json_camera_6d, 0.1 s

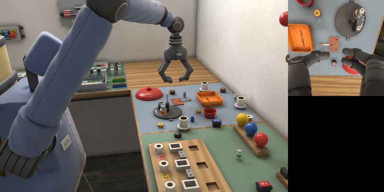R 150 -70 1293, 4 92 40, -100 7 -5, 31, tips 0 -28 158, 15 26 160, -15 26 160. Base. Camera 571, -4 -92 -40
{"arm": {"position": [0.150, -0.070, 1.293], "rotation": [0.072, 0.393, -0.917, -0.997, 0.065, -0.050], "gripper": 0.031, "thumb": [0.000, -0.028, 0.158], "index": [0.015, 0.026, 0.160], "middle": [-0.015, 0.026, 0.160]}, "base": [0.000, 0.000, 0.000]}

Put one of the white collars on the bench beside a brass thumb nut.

{"arm": {"position": [0.128, -0.060, 1.249], "rotation": [-0.068, 0.393, -0.917, -0.998, -0.009, 0.070], "gripper": 0.028, "thumb": [0.000, -0.026, 0.158], "index": [0.015, 0.023, 0.160], "middle": [-0.015, 0.022, 0.160]}, "base": [0.000, 0.000, 0.000]}
